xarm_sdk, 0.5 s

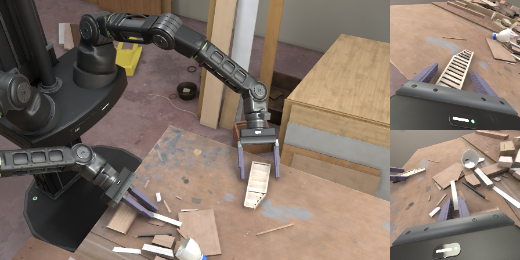R 583 -181 17, 83 15 -54, 18 -98 0, 18. L 777 116 18, 50 -65 -57, -79 -61 1, 96. Camera 1187 -733 1197, -42 55 -72, 81 58 -3
right.set_servo_cartesian([583.1, -181.2, 16.7, -179.7, -57.1, 10.3])
right.set_gripper_position(140)
left.set_servo_cartesian([776.8, 116.5, 18.3, 179.3, -55.2, -51.7])
left.set_gripper_position(745)

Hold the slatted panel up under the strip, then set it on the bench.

right.set_servo_cartesian([582.8, -181.3, 16.8, -179.6, -57.0, 10.2])
right.set_gripper_position(82)
left.set_servo_cartesian([776.8, 116.1, 18.3, 179.4, -55.2, -51.8])
left.set_gripper_position(603)
